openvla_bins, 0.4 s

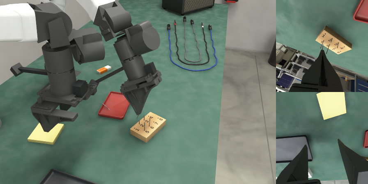R -206 64 623, 0 84 54, 26 -52 81, 75. L -1 52 706, 39 90 19, 34 -33 88, 1. Camera 523, 1 -82 -57

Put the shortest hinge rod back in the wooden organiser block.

128 128 128 128 128 128 255 121 137 131 136 181 115 0
